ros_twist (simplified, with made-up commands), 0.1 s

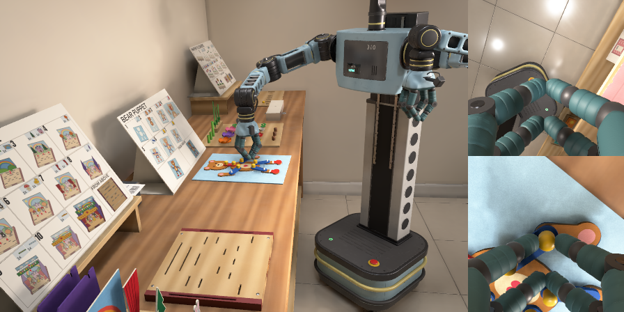R 582 -150 810, 1 3 -100, -97 24 0, 11, tips 19 -13 132, 19 14 132, -19 6 130, -19 -7 131. L 340 354 1004, 0 0 -100, 91 -41 0, 0, tips 19 7 130, 19 -7 130, -19 -8 131, -19 5 130. Base. Camera 1392 944 1343, -52 -77 -37, -81 58 -7

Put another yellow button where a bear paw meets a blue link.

right_twist: {linear: {x: -0.004, y: 0.000, z: 0.007}, angular: {x: 0.00, y: 0.00, z: 0.00}}
right_gripper: {position: 0.000}
right_thumb: {thumb_x: 0.000, thumb_y: -0.028, thumb_z: 0.010}
right_index: {index_x: 0.000, index_y: 0.045, index_z: 0.016}
right_middle: {middle_x: 0.000, middle_y: 0.023, middle_z: 0.015}
right_ring: {ring_x: 0.000, ring_y: -0.023, ring_z: 0.012}
left_twist: {linear: {x: 0.000, y: 0.000, z: 0.000}, angular: {x: 0.00, y: 0.00, z: 0.00}}
left_gripper: {position: 0.000}
left_thumb: {thumb_x: 0.000, thumb_y: 0.000, thumb_z: 0.000}
left_index: {index_x: 0.000, index_y: 0.000, index_z: 0.000}
left_middle: {middle_x: 0.000, middle_y: 0.000, middle_z: 0.000}
left_ring: {ring_x: 0.000, ring_y: 0.000, ring_z: 0.000}
cmd_vel: {linear: {x: 0.000, y: 0.000}, angular: {z: 0.00}}
